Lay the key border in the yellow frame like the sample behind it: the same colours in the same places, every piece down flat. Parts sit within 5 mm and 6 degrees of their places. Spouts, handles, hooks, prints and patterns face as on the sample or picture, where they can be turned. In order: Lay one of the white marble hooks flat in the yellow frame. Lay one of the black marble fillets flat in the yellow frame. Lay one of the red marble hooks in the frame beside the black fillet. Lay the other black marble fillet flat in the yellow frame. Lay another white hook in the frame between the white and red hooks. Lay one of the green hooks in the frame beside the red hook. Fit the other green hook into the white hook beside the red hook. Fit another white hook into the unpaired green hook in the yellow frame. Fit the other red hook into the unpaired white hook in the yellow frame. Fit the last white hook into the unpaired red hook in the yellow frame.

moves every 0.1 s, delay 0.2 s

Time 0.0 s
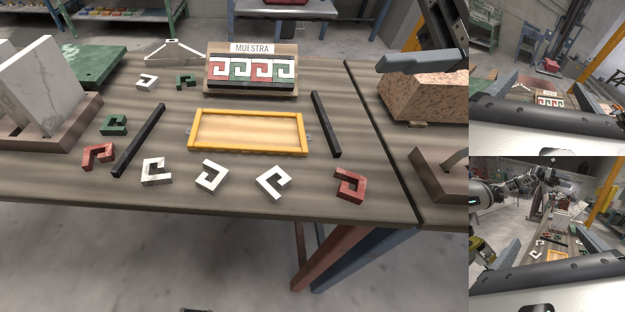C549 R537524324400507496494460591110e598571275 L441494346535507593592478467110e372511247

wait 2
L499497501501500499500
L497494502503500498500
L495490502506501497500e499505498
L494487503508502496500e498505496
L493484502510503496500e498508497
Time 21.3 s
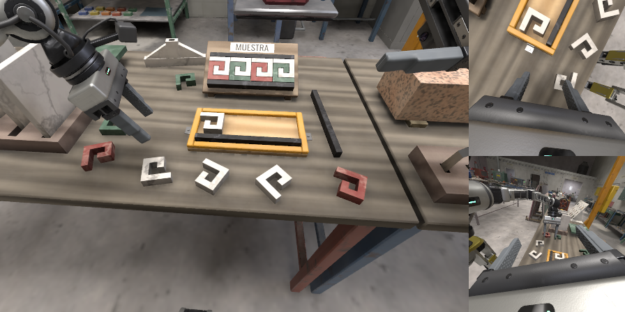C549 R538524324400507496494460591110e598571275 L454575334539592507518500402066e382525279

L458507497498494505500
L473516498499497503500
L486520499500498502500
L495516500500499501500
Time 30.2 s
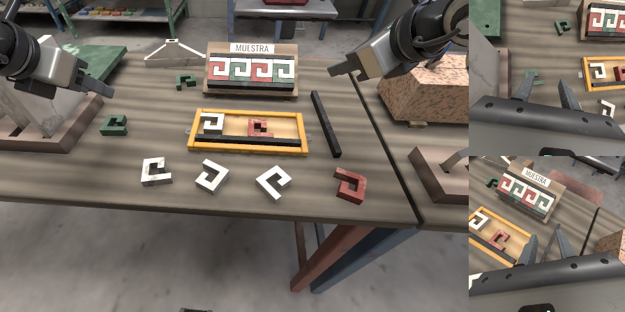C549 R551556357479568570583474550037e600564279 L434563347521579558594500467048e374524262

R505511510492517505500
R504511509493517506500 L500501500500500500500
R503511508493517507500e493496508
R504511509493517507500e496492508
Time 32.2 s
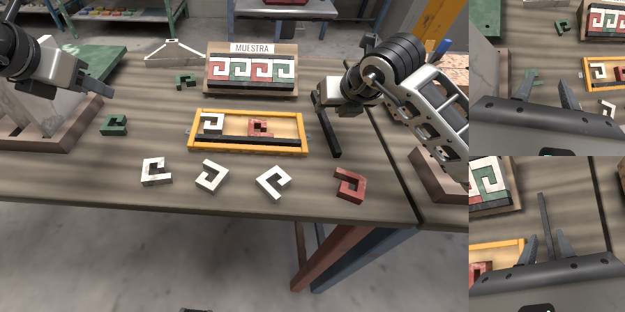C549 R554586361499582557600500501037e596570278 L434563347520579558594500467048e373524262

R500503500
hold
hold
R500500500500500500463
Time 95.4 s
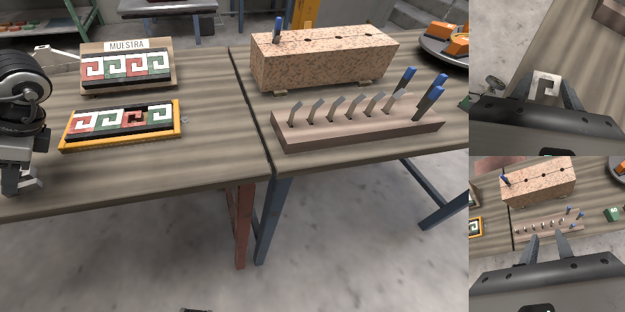C549 R581519336489582556598500519033e620526267 L393590313448582477459500591056e379521273

L500488500500500500490
L501476501e500491497
L502464502500503501500
L503459504500508501500
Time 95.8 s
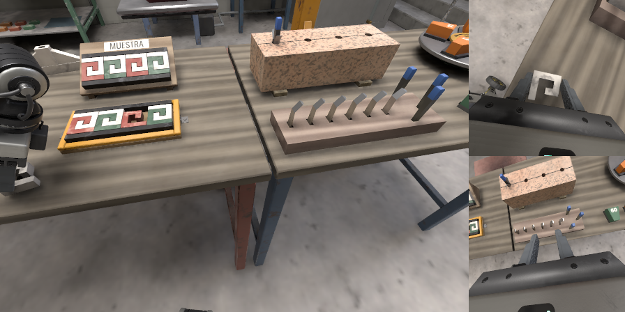C549 R581519336489582556598500519033e620526267 L393586313448582477459500591056e378520273

L505471507500513500500
L506489510499517500500
L507498512499519501500
L508500512500519500500
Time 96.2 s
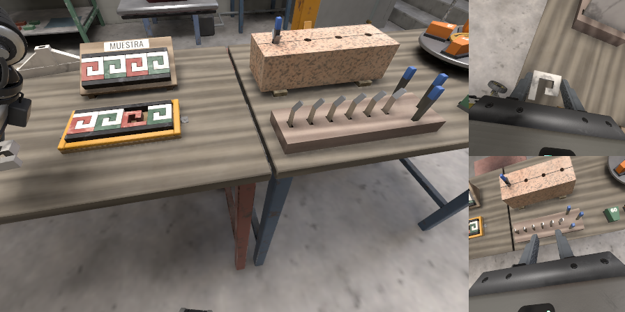C549 R581519336489582556598500519033e620526268 L395573317444582486476500597056e378516271

L509499511500519500500
L508500510500518500500
L505500506500511500500
hold
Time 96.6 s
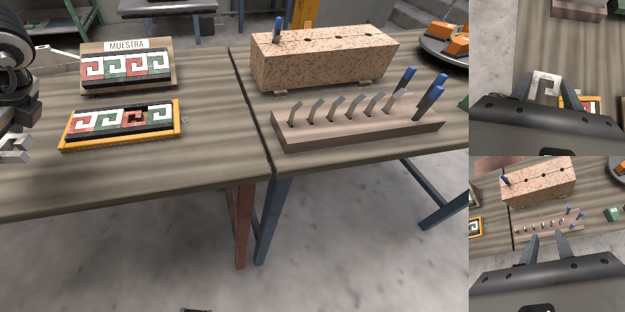C549 R581519336489582556598500519033e620526267 L399573321442582502504500600056e378516272

hold
L503499505500508500500
L507499510500516500500
L509499511501519500500e499498497
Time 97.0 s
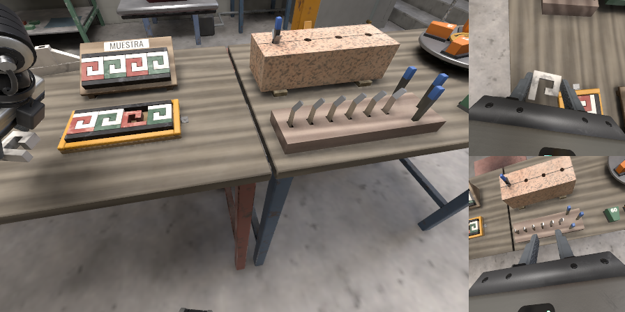C549 R581519336489582556598500519033e620526267 L399573322443582505508500600056e378516271

L509500511501519500500e499497496
L509500511500519500500
L510499511500519500500
L510499511500519500500
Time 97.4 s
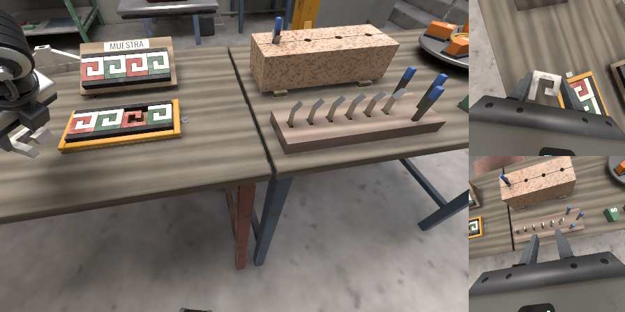C549 R581519336489582556598500519033e620526267 L403572327446582521536500593056e378515270

L510499511500519500500
L510499511500519500500e495508493
L510499510500519500500
L510500510500519500500
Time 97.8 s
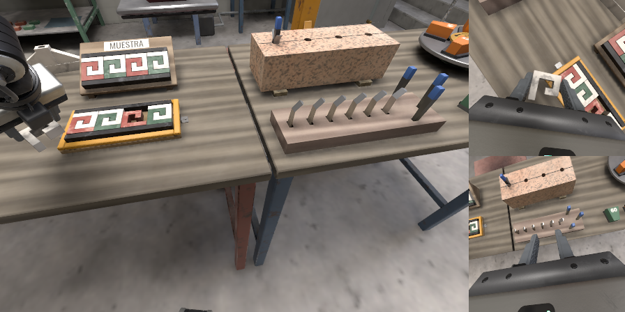C549 R581519336489582556598500519033e620526267 L407572332454582535561500579056e377516268

L510499510500519500500
L511499510500519500500
L511499510500519499500
L511500510500519500500
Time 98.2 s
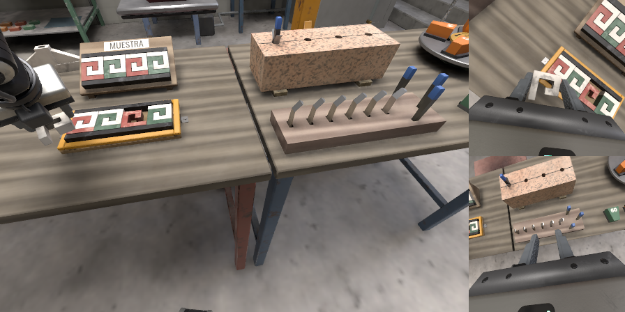C549 R581519336489582556598500519033e620526268 L412572337467582547583500556056e375519265

L511500509500519500500
L511499509500519500500
L511499509500519500500
L511499509501519500500
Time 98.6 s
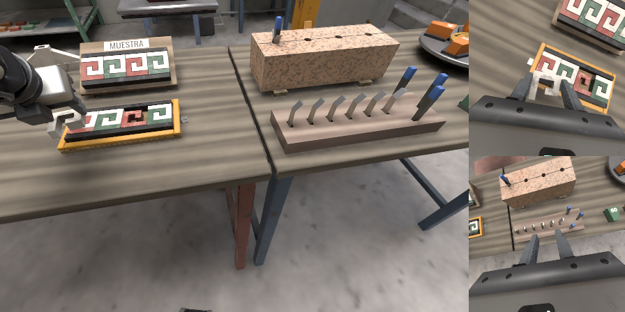C549 R581519336489582556598500519033e620526267 L416572340480582554594500534056e374521263

L511499509501519499500
L511499508500519500500
L511499508500520500500
L511499508500520500500
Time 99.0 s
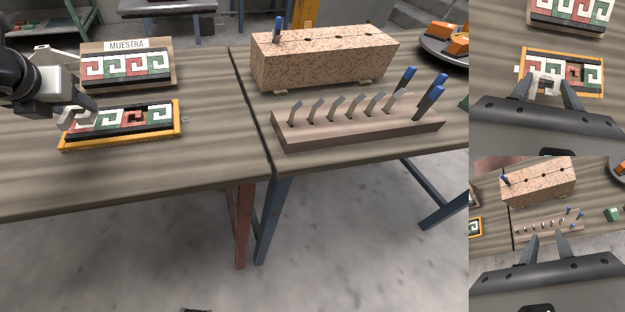C549 R581519336489582556598500519033e620526268 L421572344497582558600500506056e373522261

L510499508500519500500
L511499508500519500500e502495504
L511499508500519500500
L511499507500519500500
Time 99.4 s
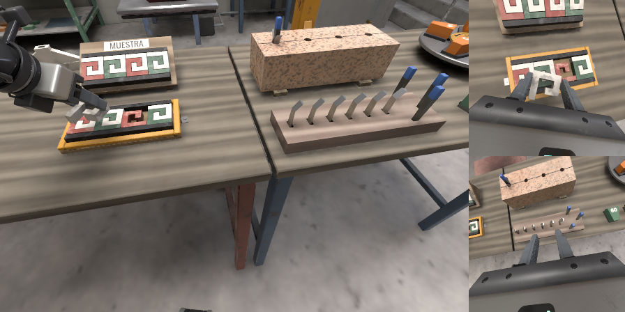C549 R581519336489582556598500519033e620526267 L426571348515582555596500473056e373522261

L511500507500519500500
L511499507501519500500
L511499507501519500500
L510500506500520500500
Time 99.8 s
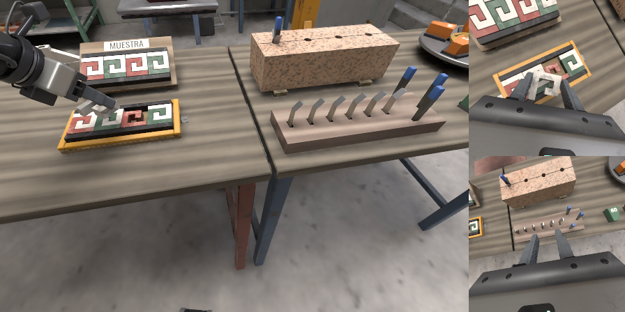C549 R581519336489582556598500519033e620526267 L431571351530582549585500448056e375520265

L510499506500520500500
L510499506500519501500
L510499506500519501500
L510499506500519500500
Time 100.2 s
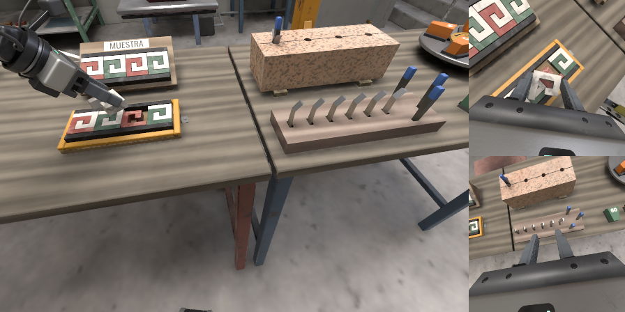C549 R581519336489582556598500519033e620526267 L436571354543582538567500426056e377519270

L510499506501519500500
L510500506501520500500e512497520
L510500506500519500500
L509502506500518500500
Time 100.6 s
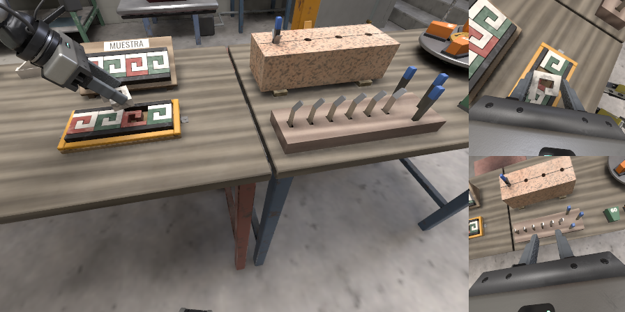C549 R581519336489582556598500519033e620526267 L440571357552582525543500410056e381519278

L508506505500517500500
L505515503501511500500
L502523501501505500500
L499521500
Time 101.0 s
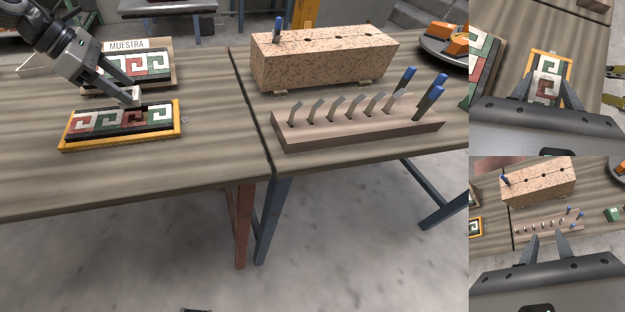C549 R581519336489582556598500519033e620526267 L443573359556582512522500402056e386519284

L499514500
L500506500
hold
hold
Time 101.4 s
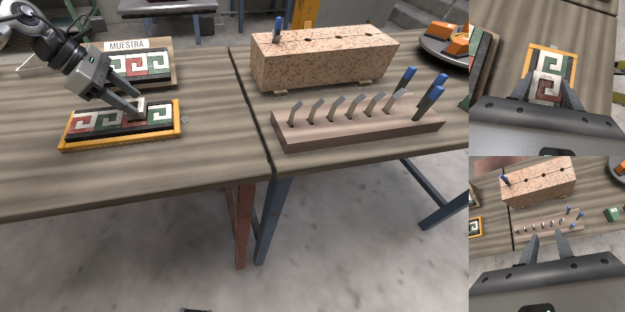C549 R581519336489582556598500519033e620526267 L443581359557582512519500402056e387523286

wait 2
L500501500
L500502499
L500503499
L500504500
L500506500
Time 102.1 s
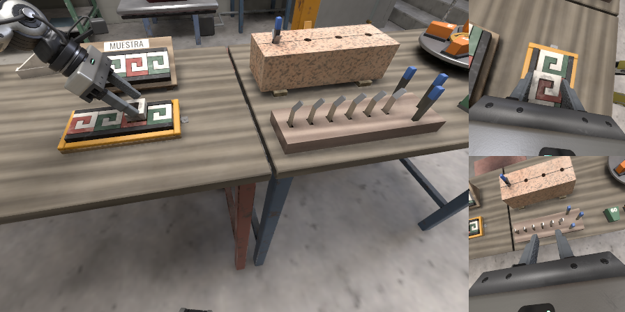C549 R581519336489582556598500519033e620526267 L443581359556582512520501402056e387523286

L500507500
L500507500
L500505500
L500503500
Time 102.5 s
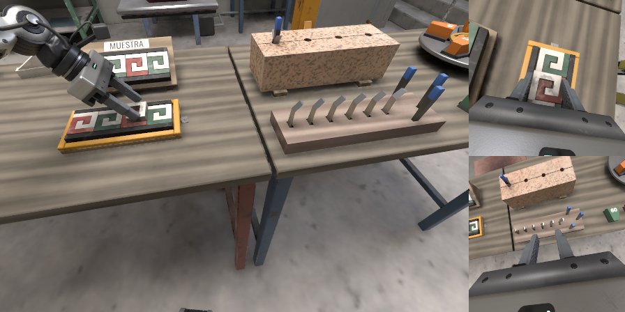C549 R581519336489582556598500519033e620526267 L443584359556582512520500402056e387524286

hold
hold
hold
L500500500499500500510
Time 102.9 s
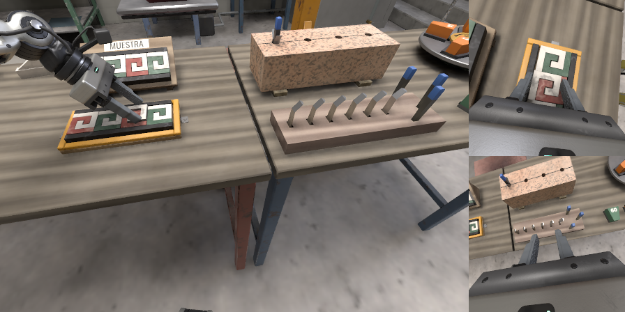C549 R581519336489582556598500519033e620526267 L443585359556582512520500402056e387525286

L500500500499500500507
hold
L500500499
L500495499
L500485499
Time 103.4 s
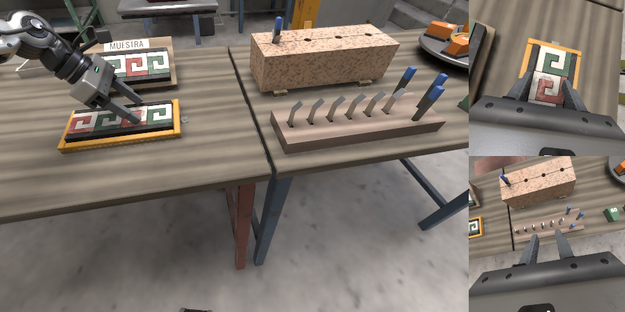C549 R581519336489582556598500519033e620526267 L443585359556582511520500402063e387525287

L497475495500497500500
L493469487500490500500e485486478
L489469480500486500500e480485468
L488472478500484500500e480493466
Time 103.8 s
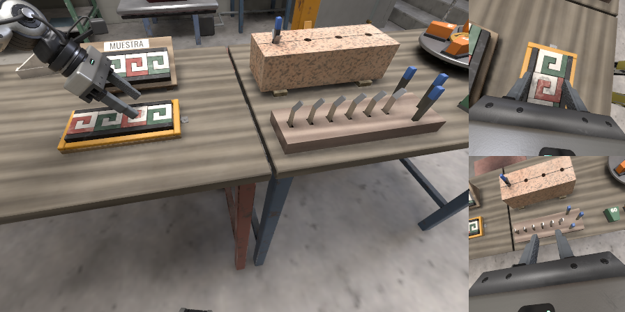C549 R581519336489582556598500519033e620526267 L442578357556582513523500403063e384521282

L489478480500485500512e483500469
L491482484500488500500e488502476
L493486488500491500500e492501482
L495491492499494500500
